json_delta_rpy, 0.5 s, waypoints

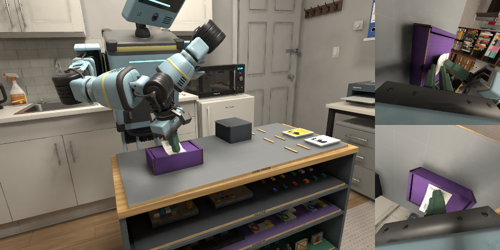R 541 -27 79, -18 23 -96, 54 -79 -29, 0. L 476 -26 88, 76 1 -64, 64 0 76, 10. Base. Camera 1167 -229 343, -89 35 -28, 38 92 -5

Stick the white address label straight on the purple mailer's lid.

{"right": {"position": {"x": -1.5, "y": 0.2, "z": -0.5}, "rotation": {"roll": 0.0, "pitch": 0.1, "yaw": 0.0}}, "left": {"position": {"x": -11.8, "y": 13.1, "z": -0.6}}, "base": {"forward": 0.1, "left": 0.0, "turn_left": 0.0}}
